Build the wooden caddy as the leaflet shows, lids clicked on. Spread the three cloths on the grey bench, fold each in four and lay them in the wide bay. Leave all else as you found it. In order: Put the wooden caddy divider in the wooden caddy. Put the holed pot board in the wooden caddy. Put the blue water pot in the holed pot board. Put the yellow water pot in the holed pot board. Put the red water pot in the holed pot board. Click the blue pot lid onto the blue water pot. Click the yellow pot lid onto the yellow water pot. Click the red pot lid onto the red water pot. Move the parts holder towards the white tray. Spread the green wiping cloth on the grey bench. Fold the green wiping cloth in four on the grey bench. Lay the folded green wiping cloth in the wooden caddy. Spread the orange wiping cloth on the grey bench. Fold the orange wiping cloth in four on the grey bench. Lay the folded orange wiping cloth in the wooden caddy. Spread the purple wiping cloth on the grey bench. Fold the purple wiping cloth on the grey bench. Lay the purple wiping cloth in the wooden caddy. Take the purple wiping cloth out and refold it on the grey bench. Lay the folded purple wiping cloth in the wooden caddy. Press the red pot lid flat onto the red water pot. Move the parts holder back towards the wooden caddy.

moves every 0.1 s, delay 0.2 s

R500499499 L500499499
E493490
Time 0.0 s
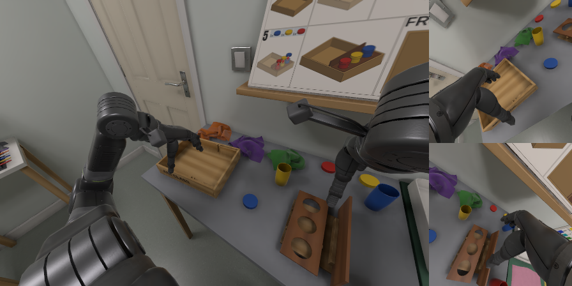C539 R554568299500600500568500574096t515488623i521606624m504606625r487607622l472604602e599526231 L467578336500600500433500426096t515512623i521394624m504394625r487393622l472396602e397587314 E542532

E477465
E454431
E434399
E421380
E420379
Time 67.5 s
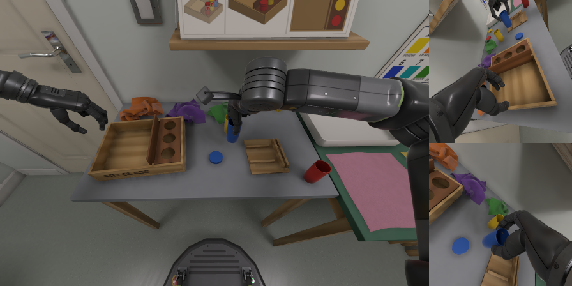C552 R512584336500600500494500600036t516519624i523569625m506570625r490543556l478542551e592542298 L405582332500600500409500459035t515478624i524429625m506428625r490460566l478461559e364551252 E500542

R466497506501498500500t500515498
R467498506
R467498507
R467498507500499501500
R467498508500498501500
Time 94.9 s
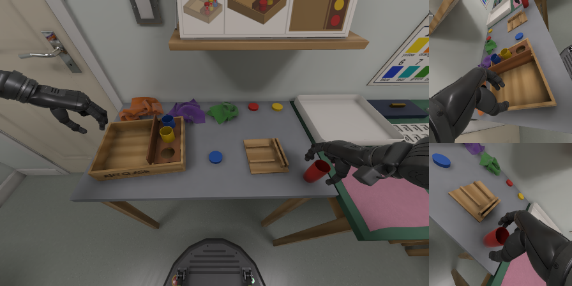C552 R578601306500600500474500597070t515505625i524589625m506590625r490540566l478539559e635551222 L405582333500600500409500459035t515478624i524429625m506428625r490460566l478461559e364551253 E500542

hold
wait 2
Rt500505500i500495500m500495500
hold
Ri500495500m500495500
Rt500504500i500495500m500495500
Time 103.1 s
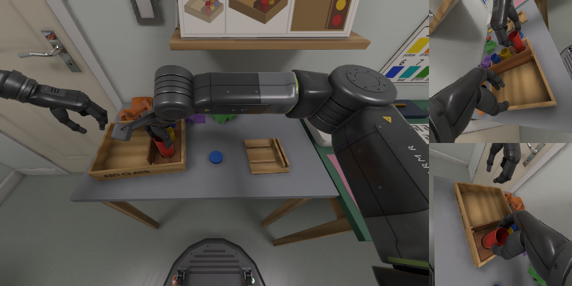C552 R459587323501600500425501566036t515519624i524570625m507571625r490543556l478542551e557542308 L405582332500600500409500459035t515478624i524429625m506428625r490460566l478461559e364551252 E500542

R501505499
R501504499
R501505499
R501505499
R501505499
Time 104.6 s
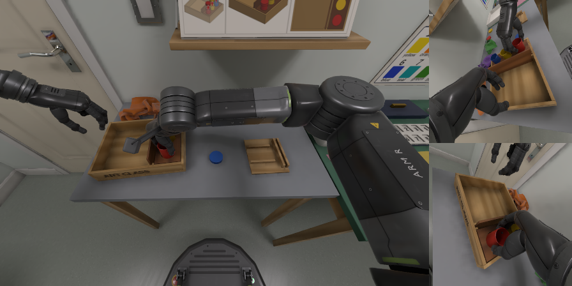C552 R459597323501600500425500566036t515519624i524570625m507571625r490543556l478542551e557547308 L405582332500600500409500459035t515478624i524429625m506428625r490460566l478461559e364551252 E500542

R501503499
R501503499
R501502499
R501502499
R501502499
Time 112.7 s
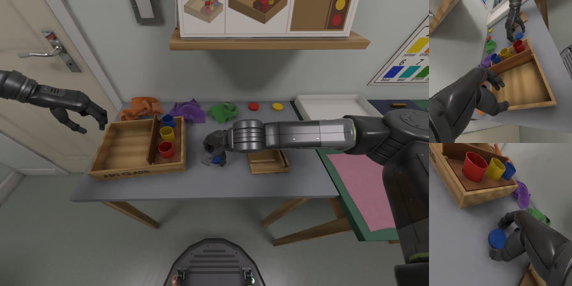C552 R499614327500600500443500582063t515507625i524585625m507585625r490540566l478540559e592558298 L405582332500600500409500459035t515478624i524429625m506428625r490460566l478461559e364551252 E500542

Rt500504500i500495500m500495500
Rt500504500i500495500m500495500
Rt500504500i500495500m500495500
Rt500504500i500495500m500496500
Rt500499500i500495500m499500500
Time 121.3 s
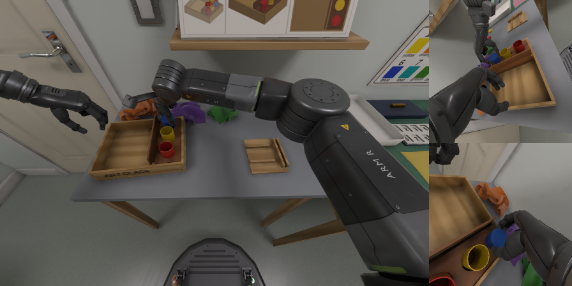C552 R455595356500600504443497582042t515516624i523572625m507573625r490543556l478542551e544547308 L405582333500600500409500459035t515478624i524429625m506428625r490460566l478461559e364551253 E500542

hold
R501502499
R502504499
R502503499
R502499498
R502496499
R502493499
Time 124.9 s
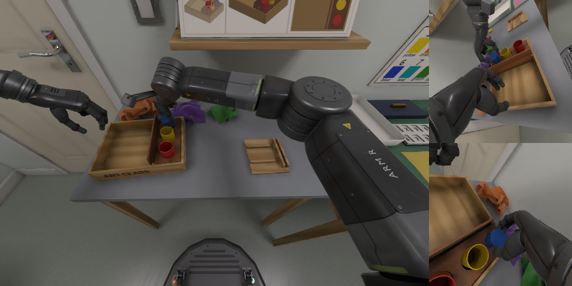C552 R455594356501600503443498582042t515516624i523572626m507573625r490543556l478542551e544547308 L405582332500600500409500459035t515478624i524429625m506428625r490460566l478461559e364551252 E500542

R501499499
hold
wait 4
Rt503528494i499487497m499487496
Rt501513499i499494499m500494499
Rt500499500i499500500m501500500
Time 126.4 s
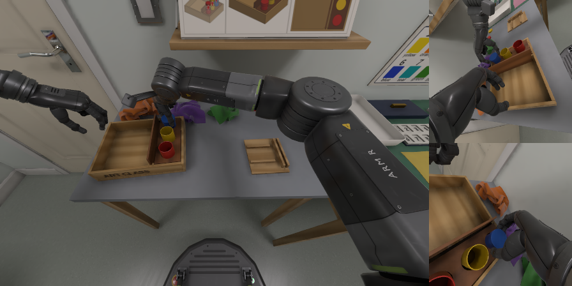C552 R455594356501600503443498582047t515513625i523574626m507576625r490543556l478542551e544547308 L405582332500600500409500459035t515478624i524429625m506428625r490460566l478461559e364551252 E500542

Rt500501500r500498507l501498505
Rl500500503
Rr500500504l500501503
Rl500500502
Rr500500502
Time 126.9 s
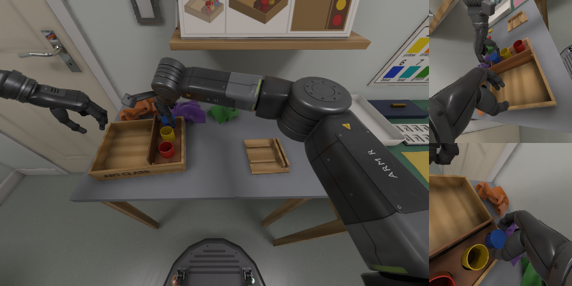C552 R455594356501600503443498582055t515511625i523581626m506581625r490540562l478540555e544547308 L405582332500600500409500459035t515478624i524429625m506428625r490460566l478461559e364551252 E500542

hold
Rl501500501
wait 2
R501493498l500499501
R501487498
R501483498
R501484498
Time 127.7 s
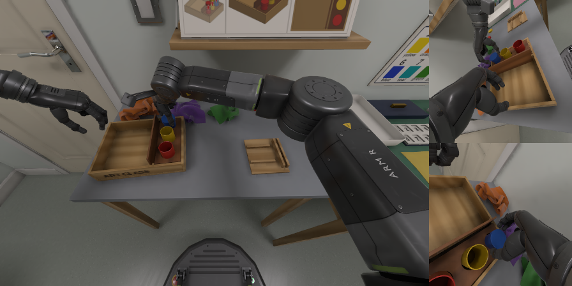C552 R455594356501600503443498582055t515512625i523581626m506581625r490540566l479540559e544546307 L405582332500600500409500459035t515478624i524429625m506428625r490460566l478461559e364551252 E500542

R501489498
hold
hold
hold
R509499495500502500500t500497500i500504500m500504500
R518499492500505500500
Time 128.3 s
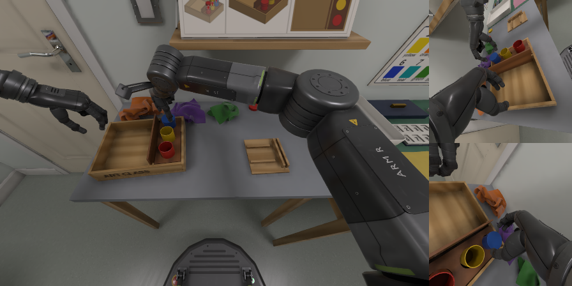C552 R455588355501600503443498582055t515512625i523581626m506581625r490540566l478539560e544543307 L405582332500600500409500459035t515478624i524429625m506428625r490460566l478461559e364551252 E500542

R528499489499508501500
R534500487499510501500
R537501488498511500500
R538502489498511500500
R537502492498511500500
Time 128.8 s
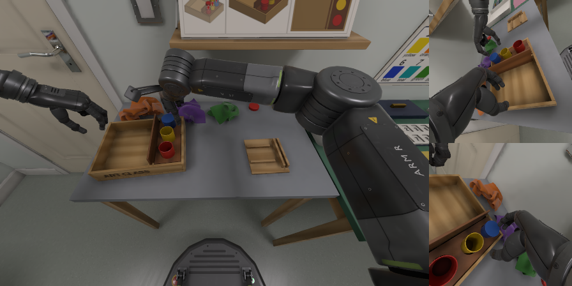C552 R465588351500600502451498587061t515509625i523585626m506585625r490540566l478539560e554542308 L405582332500600500409500459035t515478624i524429625m506428625r490460566l478461559e364551252 E500542

R537502494499511500500
R537502497499511500500
R537504499500512500500
R538505501500512500500
R538505503500512500500
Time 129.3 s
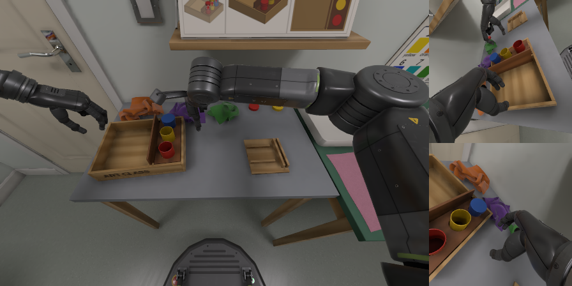C552 R484590348500600500470500595061t515509625i523585626m506585625r490540566l478539560e569541306 L405582332500600500409500459035t515478624i524429625m506428625r490460566l478461559e364551252 E500542

R538506505499512500500
R538507506499512500500
R538507507500512499500
R538507509500512499500
R537507509500512500500
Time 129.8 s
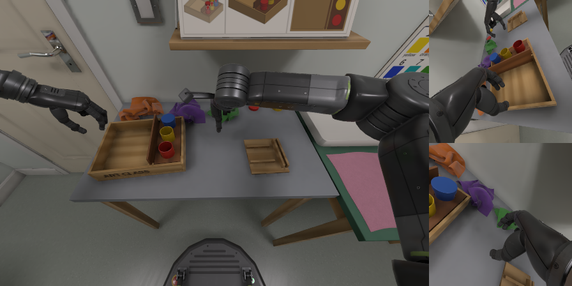C552 R501593349500600500489500599061t515509625i523585626m506585625r490540566l478539560e582543303 L405582332500600500409500459035t515478624i524429625m506428625r490460566l478461559e364551252 E500542

R537507510500512500500
R536506510500512500500
R535506511500511500500
R535506512500511500500
R535506513500511500500
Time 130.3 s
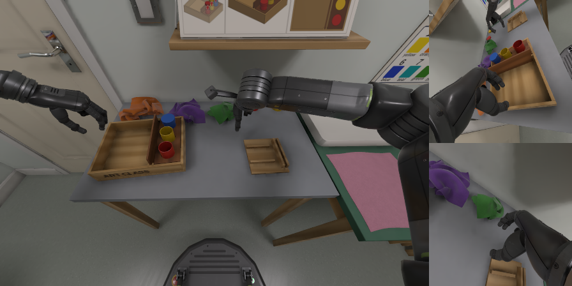C552 R520597354500600500511500599061t515509625i523585626m506585625r490540566l478539560e592545298 L405582332500600500409500459035t515478624i524429625m506428625r490460566l478461559e364551252 E500542

R535506514500512500500
R535506515500512500500
R535506518501511499500
R533506519501511499500
R533506520500511500500
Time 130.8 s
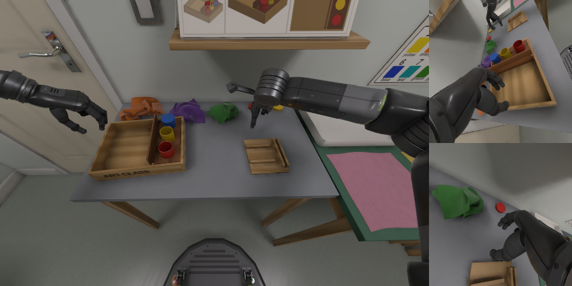C552 R539601362500600500533501594061t515509625i523585626m506585625r490540566l478539560e598547295 L405582332500600500409500459035t515478624i524429625m506428625r490460566l478461559e364551252 E500542

R532506521500511500500
R530505522500511500500
R528504523501511500500
R528503524501509500500
R527503525501507500500
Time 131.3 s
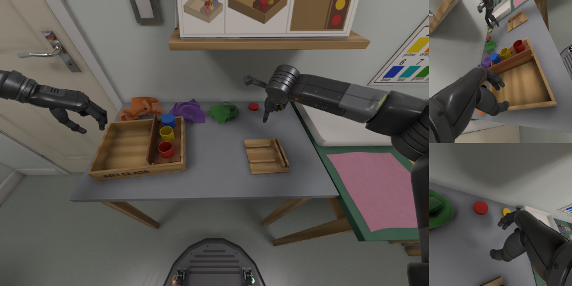C552 R556605373500600499551501586061t515509625i523585626m506585625r490540566l478539560e599549294 L405582332500600500409500459035t515478624i524429625m506428625r490460566l478461559e364551252 E500542

R525502528500506500500
R524502530500505500500
R521503530501504500500
R519504529501504499500
R514506523
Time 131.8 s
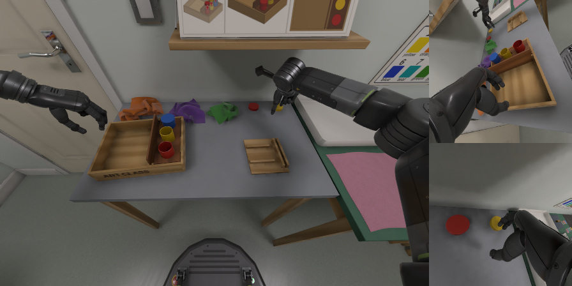C552 R569607387500600499562501579061t515509625i523585626m506585625r490540566l478539560e593551298 L405582332500600500409500459035t515478624i524429625m506428625r490460566l478461559e364551252 E500542

R508507515
R504504507
R502500502
R501499499501500500500
R501499499
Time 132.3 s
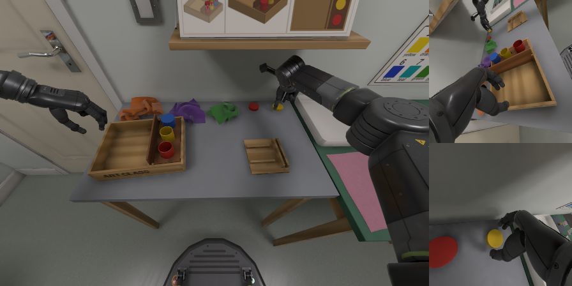C552 R575610397500600499565500576061t515509625i523585626m506585625r490540566l478539560e583554302 L405582332500600500409500459035t515478624i524429625m506428625r490460566l478461559e364551252 E500542

hold
hold
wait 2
R501501499
R501503499
R500505499
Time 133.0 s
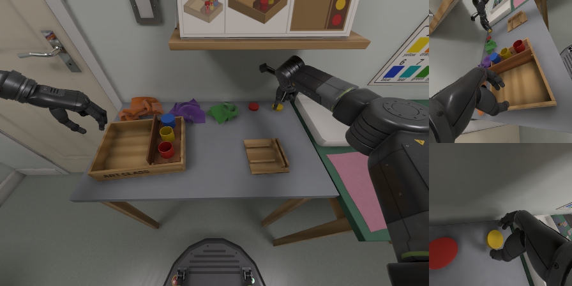C552 R575610398500600500565500576061t515509625i523585626m506585625r490540566l478539560e583554302 L405582332500600500409500459035t515478624i524429625m506428625r490460566l478461559e364551252 E500542

R500505499
R501505498
R501504498
R501503499
R501502499
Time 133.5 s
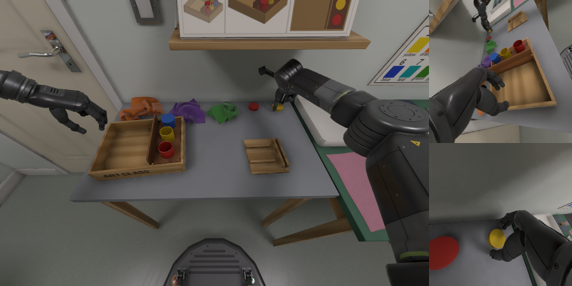C552 R575613398500600500565500576061t515509625i523585626m506585625r490540566l478539560e583555302 L405582332500600500409500459035t515478624i524429625m506428625r490460566l478461559e364551252 E500542

hold
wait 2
Rt500504500i500496500m500496500
Rt500505500m500495500
Rt500505500i500496500m500495500
Rt500504500i500495500m500495500
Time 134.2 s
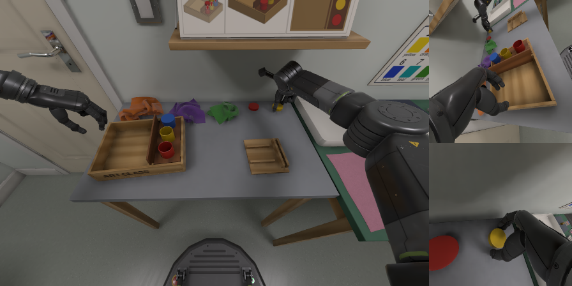C552 R576614398500600500565500576057t515511625i523583626m506583625r490540566l478539560e583556302 L405582332500600500409500459035t515478624i524429625m506428625r490460566l478461559e364551252 E500542

Rt500504500i500495500m500495500
Rt500504500i500495500m500495500
Rt500499500i500495500m501500500
Rt500501500i500499500m500499500
Rt501510499i500497499m500496499r500500499l501500499
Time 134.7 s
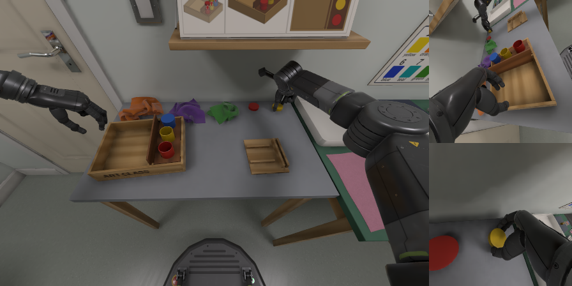C552 R576614398500600500565500576046t515515625i523576626m506576626r490540566l478539560e583556302 L405582332500600500409500459035t515478624i524429625m506428625r490460566l478461559e364551252 E500542

Rt502519497i499493499m499492498r500500497l501500497
Rt502521496i499491498m500490497
Rt501519496i499490498r500500497l501500497
Rt501520496i499488498m500488497r500500497
Ri499489498l501501498
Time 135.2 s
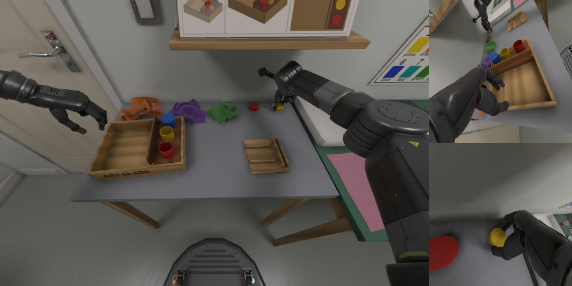C552 R576614398500600500565500576043t515518624i523575625m506576625r490540563l479539557e583556302 L405582332500600500409500459035t515478624i524429625m506428625r490460566l478461559e364551252 E500542

Rr500500497l500500498
R500497497
R499491493r500501497l500500498
R496486487500499501500
R492486479500495501500
R487489472500492500500r500501498l500501499
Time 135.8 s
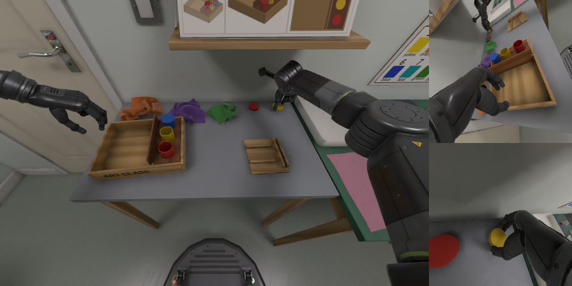C552 R575612397500600500565500576043t515517624i524575625m506575625r490540559l479539553e584555302 L405582332500600500409500459035t515478624i524429625m506428625r490460566l478461559e364551252 E500542

R484492468500491500500
R480493467499491500500
R478494466499492501500t500521495r499502499l500501499
R477494467499491501500
R477494469500489500500
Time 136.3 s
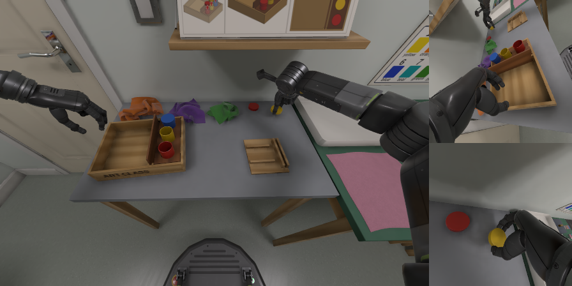C552 R568607383500600500555499584043t515517624i524575625m506575625r490541556l478540552e597551295 L405582332500600500409500459035t515478624i524429625m506428625r490460566l478461559e364551252 E500542

R476493471500487500500
R476492473499486500500
R475491474499485501500
R473491474499484501500
R473492474500483500500
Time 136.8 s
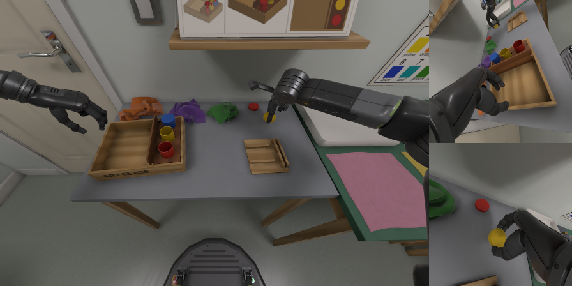C552 R556605370500600501539499592043t514517624i524575625m506575625r490543556l478541551e604549290 L405582332500600500409500459035t515478624i524429625m506428625r490460566l478461559e364551252 E500542

R472492475500484500500
R471492476500484501500
R469491477500483501500
R470491479500484500500
R469491481500484500500
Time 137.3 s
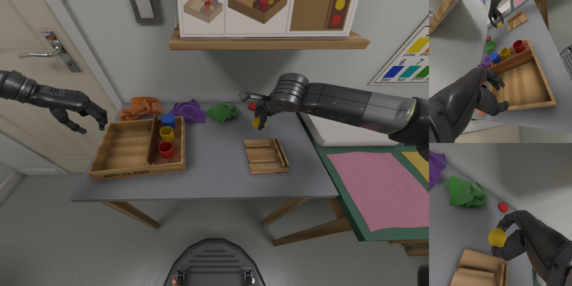C552 R540600356500600500508500600043t514517624i524575625m506575625r490543556l478541551e606548289 L405582332500600500409500459035t515478624i524429625m506428625r490460566l478461559e364551252 E500542

R469492482499484500500
R469492483499484500500e490493507
R469491485500484501500
R468491487500485501500
R467492488500486500500
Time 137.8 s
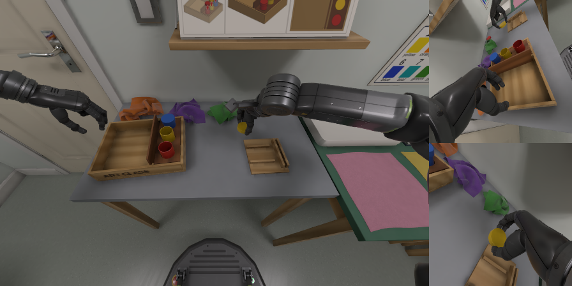C552 R525597347500600500482500598043t514517624i524575625m506575625r490543556l478541551e603546292 L405582332500600500409500459035t515478624i524429625m506428625r490460566l478461559e364551252 E500542

R466490489500486500500
R466490488500487501500
R466490489500487501500t502521496
R465491490500487501500
R464491492500487500500
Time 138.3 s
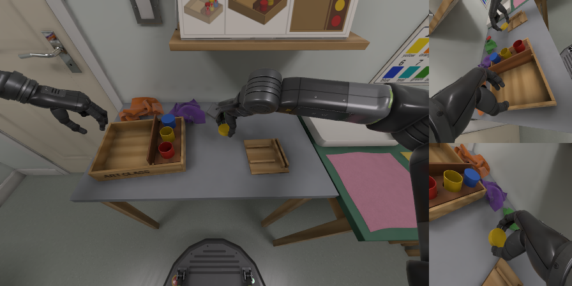C552 R508593341500600500457500590043t514517624i524575625m506575625r490543556l478541551e594544297 L405583332500600500409500459035t515478624i524429625m506428625r490460566l478461559e364551252 E500542

R464492493500487500500
R464493495501487501500
R464494497501487501500
R465497499500488500500
R464498501500489500500
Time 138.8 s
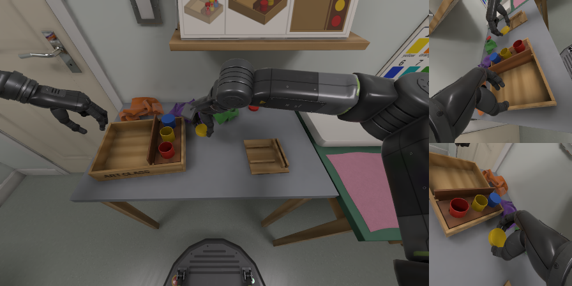C552 R489589337500600500437500578043t515517624i524575625m506575625r490543556l478541551e581542303 L405583332500600500409500459035t515478624i524429625m506428625r490460566l478461559e364551252 E500542

R465499503500491501500
R464499504500491501500
R465500504501492501500
R468501504501492501500
R475501504501494501500
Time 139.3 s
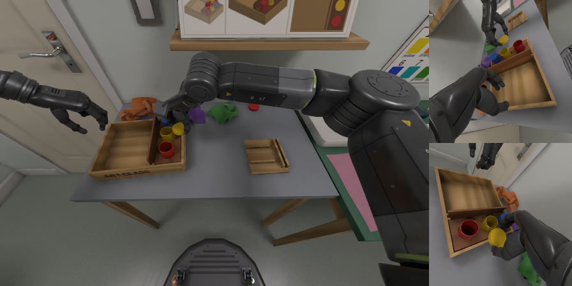C552 R468588339500600499422500563043t515517624i524575625m506575625r490543556l478541551e565543307 L405583332500600500409500459035t515478624i524429625m506428625r490460566l478461559e364551252 E500542

R484501503500496500500
hold
hold
hold
hold
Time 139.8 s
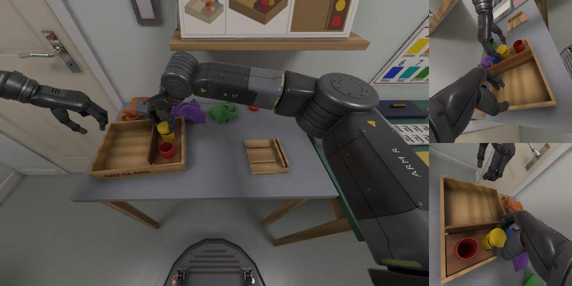C552 R457589341500600499416500555043t515517624i524575625m506575625r490543556l478541551e554545308 L405583332500600500409500459035t515478624i524429625m506428625r490460566l478461559e364551252 E500542

hold
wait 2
R501499499501500500500t502527494i499486498m500486496
R501501498503500500500t502529493i498486497m500485495
R501503496505500499500i498486497
R501503497504500499500
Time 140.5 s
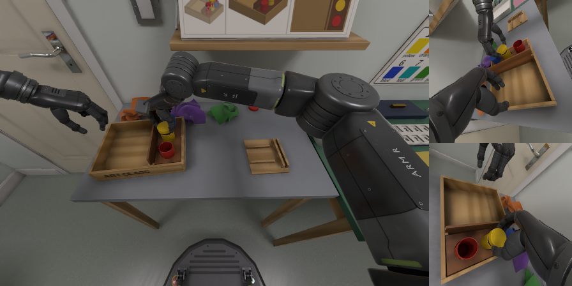C552 R457589341500600500417500555042t515517624i524575625m506575625r490543556l478541551e554545308 L405583332500600500409500459035t515478624i524429625m506428625r490460566l478461559e364551252 E500542

R501502498
R501501499
R501501499
R501501499
hold
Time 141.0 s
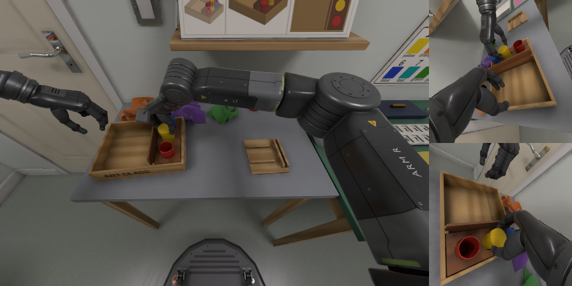C552 R457591340501600505416498555042t515517624i523574625m507575625r490543556l478541551e554545308 L405583332500600500409500459035t515478624i524429625m506428625r490460566l478461559e364551252 E500542

R501500499
R501500499
R501501499
R501501499
R501501499
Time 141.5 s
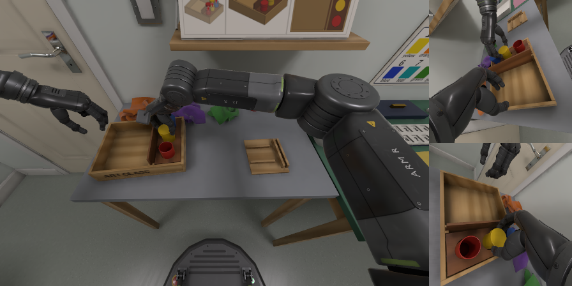C552 R457592340501600505416498555042t515517624i523574625m507575625r490543556l478541551e554545308 L405583332500600500409500459035t515478624i524429625m506428625r490460566l478461559e364551252 E500542

R501500499
R501500499
R501501499
hold
R501501499
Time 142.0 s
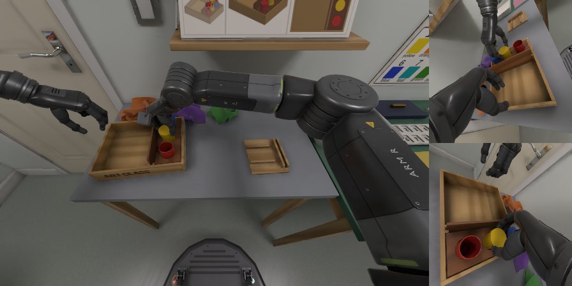C552 R457593340501600505416498555042t515517624i523574625m507575625r490543556l478541551e554546308 L405583332500600500409500459035t515478624i524429625m506428625r490460566l478461559e364551252 E500542

hold
R501501499
hold
R501501499t503530492
hold
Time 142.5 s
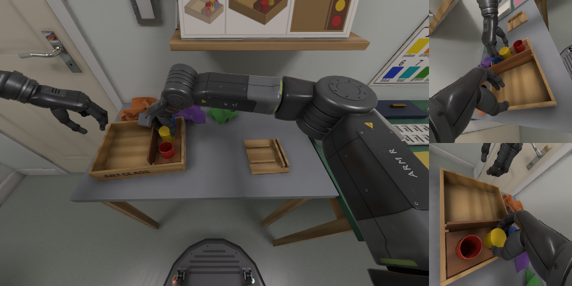C552 R457594340501600505416498555042t515517624i523574625m507575625r490543556l478541551e554546308 L405583332500600500409500459035t515478624i524429625m506428625r490460566l478461559e364551252 E500542

R501501499
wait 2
R501503499
R501505499
R501506499
R501507499
R501508499500500499500
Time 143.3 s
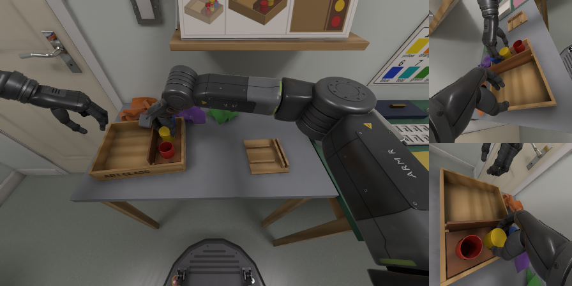C552 R457595340500600505417498555042t515517624i523574625m507575625r490543556l478541551e554547309 L405583332500600500409500459035t515478624i524429625m506428625r490460566l478461559e364551253 E500542

R501508499
R501508499
hold
R501508499
R501509499
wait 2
R501502500500500500500
R502503499m499487497
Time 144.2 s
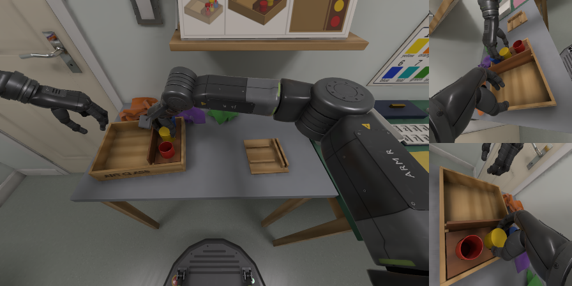C552 R456595341501600505417498555042t515517624i523573625m507574624r490543556l478541551e554547309 L405583333500600500409500459035t515478624i524429625m506428625r490460566l478461559e364551253 E500542

R502502499
R502498499
R501495499500500499500
R501492499
R501490499t502526494i499488498m500487497
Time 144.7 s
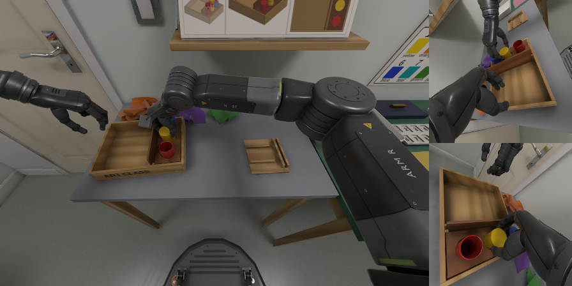C552 R457595340501600505417498555042t515517624i523574625m506574625r490543556l478541551e554547308 L405583332500600500409500459035t515478624i524429625m506428625r490460566l478461559e364551253 E500542

R501490499t502521496i499491499m500490498l500501500
R501492499
R501494499i499490498
R501496499t501521496m500489497
hold
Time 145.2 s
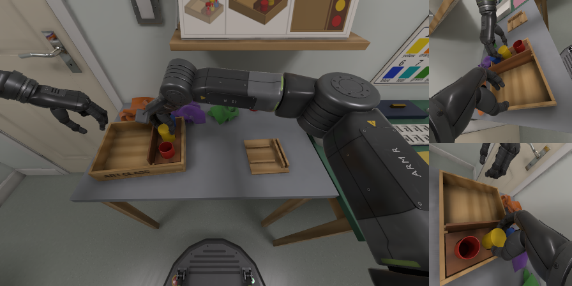C552 R457591340501600505417498555042t515517624i523574626m506575626r489543556l478542551e554545308 L405582332500600500409500459035t515478624i524429625m506428625r490460566l478461559e364551252 E500542

hold
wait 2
R501500499
R501502499
R501504499
R501504499
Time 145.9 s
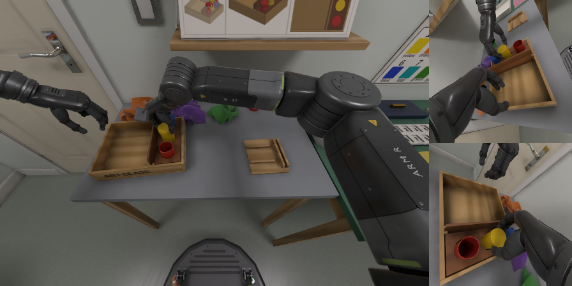C552 R457591340501600505417498555042t515517624i524574625m506575625r489543556l478542551e554544308 L405582332500600500409500459035t515478624i524429625m506428625r490460566l478461559e364551252 E500542

R501504499
R501503499
R501503499
R501503499
R501503499
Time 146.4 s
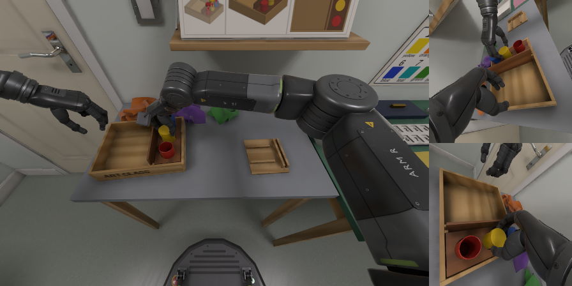C552 R457593340501600505417498555042t515517624i524574625m506575625r489543556l478542551e554546308 L405583332500600500409500459035t515478624i524429625m506428625r490460566l478461559e364551252 E500542

hold
R501501499
R501501499
R501502499
R501499499t500526494i499489497m500488496
Ri499489498
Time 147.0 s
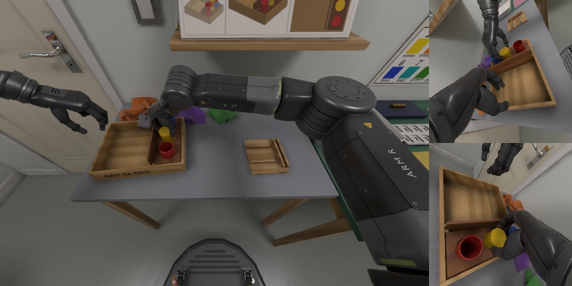C552 R457595340501600505417498555042t515517624i524574625m506574625r489543556l478542551e554547308 L405582332500600500409500459035t515478624i524429625m506428625r490460566l478461559e364551252 E500542

Rt501526494
hold
hold
hold
Rt501514498i499494499m500493498
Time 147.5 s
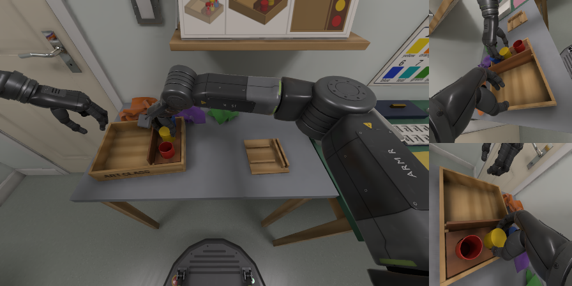C552 R457595340501600505417498555042t514517624i524574625m507575625r489543556l478542551e554547308 L405583332500600500409500459035t515478624i524429625m506428625r490460566l478461559e364551252 E500542

Rt500501500i500499500m500499500
Rt500499500i500501500m500501500
Rt500499500i500502500m500502500
Rt500499500i500502500m500502500
Rt500498500i500503500m500502500
Rt500497500i500505500m500504500r500499502l500499501
Rt501498500r500498506l501498505
